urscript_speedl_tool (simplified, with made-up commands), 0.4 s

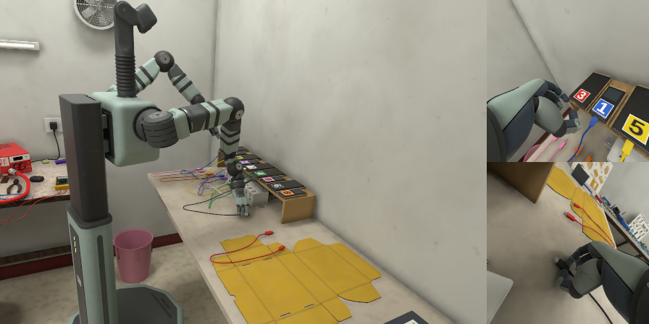R 53 650 1166, 11 99 2, 20 0 -98, 3, tips 15 28 90, 16 49 91, 6 38 52, -8 37 47. L -90 445 1603, 49 87 6, 12 0 -99, 11, tips 14 -23 90, 15 -56 92, 5 -36 62, -8 -34 55. Base. Camera 647, 3 33 94, 100 -8 0

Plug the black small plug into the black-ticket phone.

right: speedl(in_tool([0.015, 0.000, -0.069, 0.01, -0.03, -0.15]), a=5)
right: rq_move(255)
right: set_thumb([0.001, 0.012, -0.005])
right: set_index([0.003, -0.008, -0.005])
right: set_middle([0.000, 0.000, 0.000])
right: set_ring([0.000, 0.000, 0.000])
left: speedl(in_tool([0.001, 0.000, 0.001, 0.00, 0.00, 0.00]), a=5)
left: rq_move(221)
left: set_thumb([0.000, 0.000, 0.000])
left: set_index([0.000, 0.000, 0.000])
left: set_middle([0.000, 0.000, 0.000])
left: set_ring([0.000, 0.000, 0.000])
set_base([0.000, 0.000, 0.000])
